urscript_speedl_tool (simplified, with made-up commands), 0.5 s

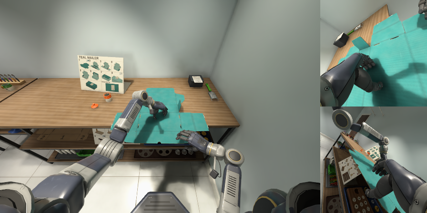R 124 564 283, -51 78 37, -63 -63 46, 60, tips 15 9 125, 21 85 125, 4 84 125, -12 85 122, -27 87 109. L -1 580 493, 0 100 1, -90 0 -43, 57, tips 18 -10 124, 21 -82 125, 4 -83 125, -12 -85 122, -27 -87 109. Base. Head 0 45. Camera 597, 0 70 71, 100 0 0

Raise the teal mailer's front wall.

right: speedl(in_tool([-0.047, 0.097, 0.029, 0.03, 0.06, -0.07]), a=5)
right: rq_move(119)
right: set_thumb([0.000, 0.000, 0.000])
right: set_index([0.000, 0.000, 0.000])
right: set_middle([0.000, 0.000, 0.000])
right: set_ring([0.000, 0.000, 0.000])
right: set_little([0.000, 0.000, 0.000])
left: speedl(in_tool([0.000, 0.000, 0.000, 0.00, 0.00, 0.00]), a=5)
left: rq_move(99)
left: set_thumb([0.000, 0.000, 0.000])
left: set_index([0.000, 0.000, 0.000])
left: set_middle([0.000, 0.000, 0.000])
left: set_ring([0.000, 0.000, 0.000])
left: set_little([0.000, 0.000, 0.000])
set_base([0.000, 0.000, 0.000])
set_head([0.00, 0.00])
